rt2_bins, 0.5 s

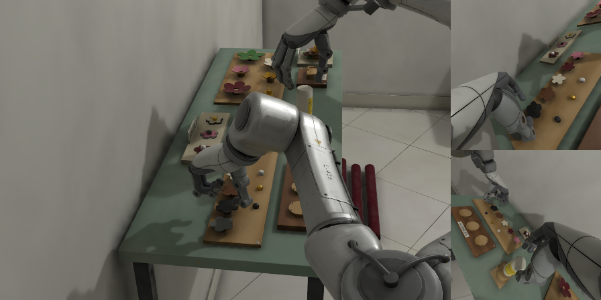R 497 -196 153, 0 0 -100, 92 39 0, 50, tips 13 18 134, 25 84 136, 6 84 135, -11 85 131. L 633 89 41, -5 -9 -99, -91 42 1, 24, tips 15 -22 122, 17 -76 123, 7 -47 80, -11 -44 71. Camera 488 929 645, 14 -85 -51, -99 -13 -5

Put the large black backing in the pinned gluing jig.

0 128 128 128 128 128 128 132 128 128 128 128 128 128 128 128 128 128 128 128 128 128 128 128 128 127 195 128 131 129 127 122 130 128 128 129 128 129 129
